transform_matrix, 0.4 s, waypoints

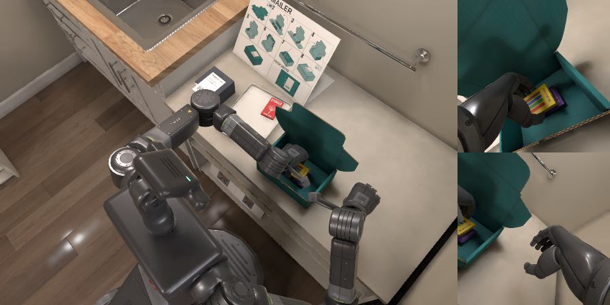R 500 -228 954, 17 4 -98, 96 22 18, 40, tips 15 19 124, 21 75 126, 3 74 125, -13 75 121, -28 77 109. L 488 -9 843, 0 0 -100, -99 -14 0, 50, tips 15 -13 124, 21 -78 125, 4 -78 125, -13 -77 122, -28 -90 109. Base. Camera 65 -318 1979, 22 40 -89, 78 -63 -9
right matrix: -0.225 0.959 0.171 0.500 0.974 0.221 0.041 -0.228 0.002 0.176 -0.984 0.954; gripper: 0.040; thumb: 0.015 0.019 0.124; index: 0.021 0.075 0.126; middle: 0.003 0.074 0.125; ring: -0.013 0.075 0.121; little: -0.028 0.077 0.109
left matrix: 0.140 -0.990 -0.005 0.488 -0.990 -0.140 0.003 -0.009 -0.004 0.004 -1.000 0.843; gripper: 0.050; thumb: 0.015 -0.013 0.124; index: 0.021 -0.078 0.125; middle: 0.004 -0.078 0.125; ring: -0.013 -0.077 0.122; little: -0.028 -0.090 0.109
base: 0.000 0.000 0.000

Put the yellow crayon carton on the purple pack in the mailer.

right matrix: -0.225 0.959 0.171 0.501 0.974 0.221 0.042 -0.227 0.002 0.176 -0.984 0.954; gripper: 0.041; little: -0.027 0.077 0.110
left matrix: 0.135 -0.991 -0.003 0.491 -0.991 -0.135 -0.001 -0.015 0.001 0.003 -1.000 0.820; gripper: 0.036; thumb: 0.015 -0.028 0.122; index: 0.021 -0.071 0.124; middle: 0.004 -0.075 0.124; ring: -0.013 -0.076 0.122; little: -0.027 -0.090 0.109
